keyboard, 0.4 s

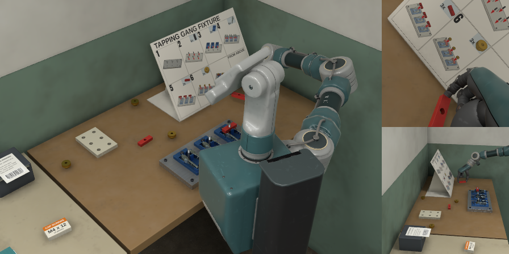R 178 1106 1585, -2 100 2, -88 -2 47, 33, tips 15 14 124, 15 79 125, 6 44 65, -10 40 58, -21 40 52. Base. Camera 1159, 0 62 78, 100 0 0

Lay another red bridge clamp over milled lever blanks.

> a38 r16 s86 q22 x15 ring -1 1 -1
